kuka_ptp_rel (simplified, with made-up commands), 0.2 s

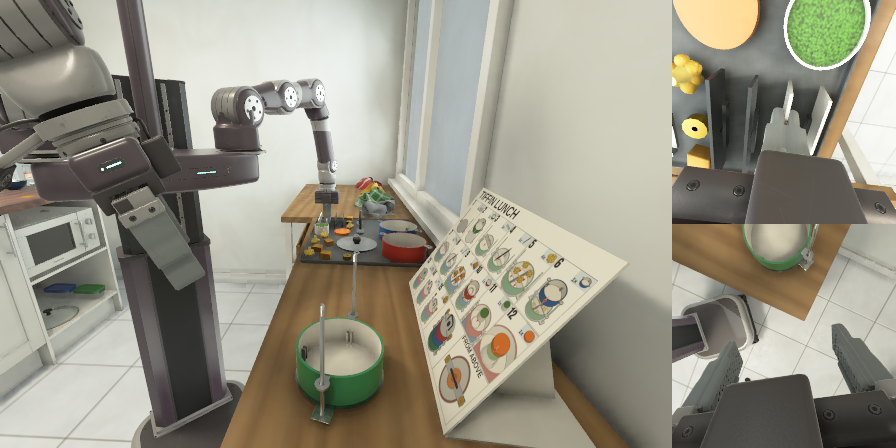R joints -5 34 22 77 30 47 -100, 526 -64 1121, 3 36 -93, 100 -9 0, 94. L joints 111 75 -7 95 1 17 -153, -96 590 894, 0 0 -100, -66 -75 0, 2. Torso joints 875. Base. Camera 866 -113 1250, -75 59 -30, 61 79 1

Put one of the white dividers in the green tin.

R: PTP_REL {A1 0.07, A2 0.02, A3 0.01, A4 -0.01, A5 0.03, A6 0.03, A7 -0.09}
L: PTP_REL {A1 -0.04, A2 -5.23, A3 0.09, A4 4.06, A5 -0.01, A6 1.05, A7 0.06}
L: GRIP(0.2)
